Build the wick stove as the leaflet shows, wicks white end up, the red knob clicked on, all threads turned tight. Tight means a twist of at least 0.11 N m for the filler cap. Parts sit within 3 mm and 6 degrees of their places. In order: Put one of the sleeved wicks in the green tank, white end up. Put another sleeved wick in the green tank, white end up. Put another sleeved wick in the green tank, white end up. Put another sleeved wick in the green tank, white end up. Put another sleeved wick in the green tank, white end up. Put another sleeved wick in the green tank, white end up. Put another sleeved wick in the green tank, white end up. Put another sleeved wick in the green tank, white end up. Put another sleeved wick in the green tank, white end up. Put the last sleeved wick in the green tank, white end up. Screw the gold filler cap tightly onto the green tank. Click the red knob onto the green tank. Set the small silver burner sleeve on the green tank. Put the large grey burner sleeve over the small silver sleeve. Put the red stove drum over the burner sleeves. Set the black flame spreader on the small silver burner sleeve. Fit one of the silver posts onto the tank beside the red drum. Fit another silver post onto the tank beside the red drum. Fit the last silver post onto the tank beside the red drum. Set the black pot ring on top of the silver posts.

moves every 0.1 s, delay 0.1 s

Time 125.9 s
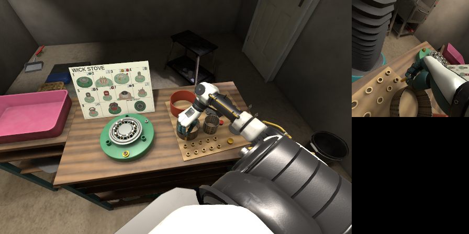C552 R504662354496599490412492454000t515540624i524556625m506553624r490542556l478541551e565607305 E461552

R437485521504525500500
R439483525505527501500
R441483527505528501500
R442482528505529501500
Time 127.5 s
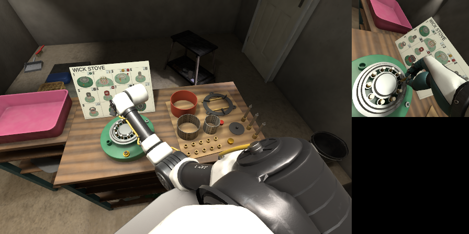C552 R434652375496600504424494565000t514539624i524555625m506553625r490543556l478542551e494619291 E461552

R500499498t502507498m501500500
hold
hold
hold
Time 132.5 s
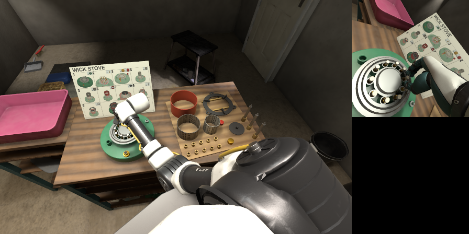C552 R435659375497600508424493564020t515528624i524563625m506563625r490541563l478540557e495620289 E461552

R499484498t500501500r500500502l501500502
Rt500503500r500500502
hold
Rt500502500
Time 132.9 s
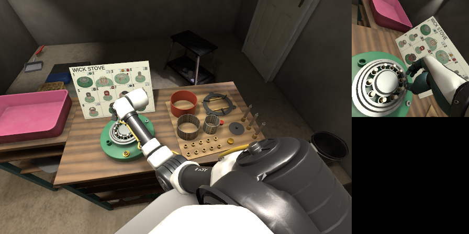C552 R434655375497600508424493564019t515529625i524563625m506563625r490541565l479540559e495620289 E461552

hold
R500498499t500501500
hold
R499498499
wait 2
Rt500499500i500502501m500499500
Rt499490502i499513503m499493496
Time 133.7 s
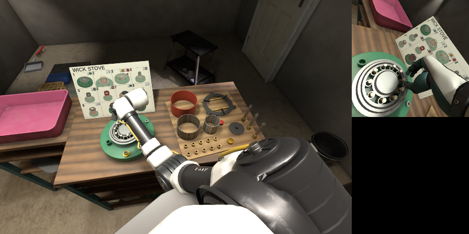C552 R434655375497600508424493564018t515531625i524563625m506563625r490541566l479540559e495620289 E461552

Rt500475502i498528502m499482477
Rt500465499i495535498m499481461
Rt501469497i495528496m501491460
Ri494515496m501499479
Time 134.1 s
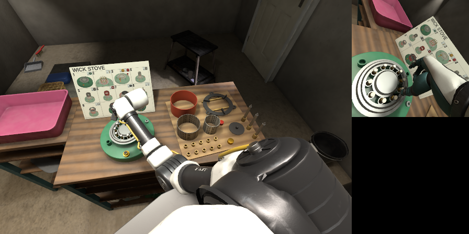C552 R434655375497600508424493564054t515501626i520597627m506543591r490541566l479540559e494620289 E461552

Rt500492498m501499492
Rm500500496
hold
R507498499500498500500t500511501i499488502m500501498
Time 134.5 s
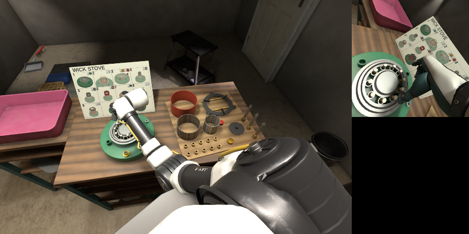C552 R434655375497600508424493564072t515488623i515606624m506543575r490541566l479540559e495620289 E461552

R519498501500493500500
R537502503500486499500t500514501i500487501
R551506505500480498500t500512500i500490500
R561509504500476497500t500512500i500490500
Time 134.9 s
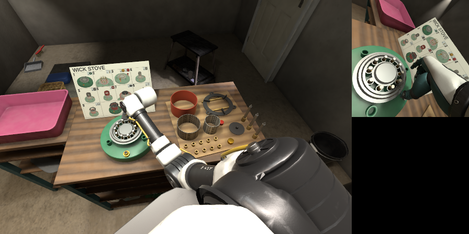C552 R443656376497600507417493555050t515502625i515591626m506544575r490541566l479540559e501622291 E461552

R565509502500474497500t500512500i500490500
R566508499499473497500t500509500i500490500
R567506496498473496500t500503500i500497500m500500499
R567503495497474496500t500501500i500497500
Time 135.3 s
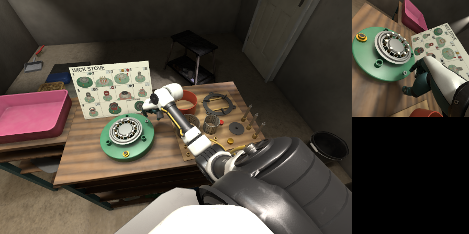C552 R471660376500600506402498519030t515516625i515578626m506544574r490541566l479540559e532621301 E461552

R567501494496475496500i500496499
R568500493496475497500t500506499i501490499m500500499r500500499l500500499
R567498492496476498500t500502500i500497500m500500501r500499500l500499500
R567498492496478498500i500503500m500500501r500500501
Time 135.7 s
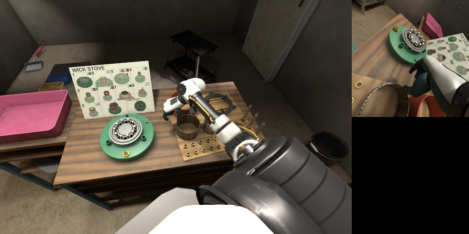C552 R496661374502600502401503487023t515519624i515571625m506544573r490540565l479539559e554612307 E461552

R568497491496479498500r500500501
R568498491497480499500
R566499490498481500500
R567502489498481500500
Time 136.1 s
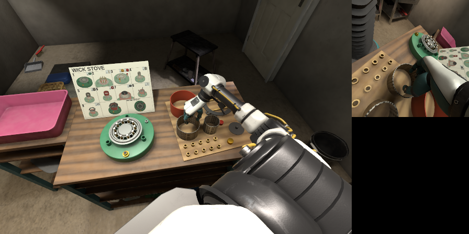C552 R519661371504600500407503463027t515518625i515576625m506544574r490540566l478539559e566602310 E461552

R566505487498481501500
R565510485499482501500
R563514482500482502500
R558519479500483502500
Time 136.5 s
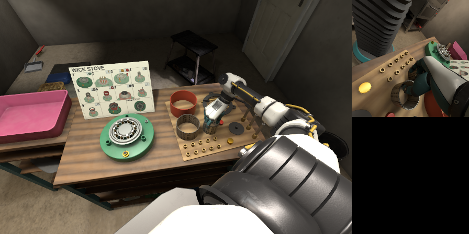C552 R547665365502600500420501440027t515518625i515576625m506544574r490540566l478539559e579590310 E461552

R554524476500483501500
R543526477500486501500
R530524481500489501500
R516516488500494500500
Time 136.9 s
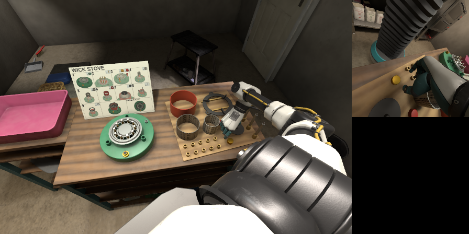C552 R563674358499600500432499427027t515518625i515576625m506544574r490540566l478539559e580590308 E461552

R506507494
hold
R499498499
hold
hold
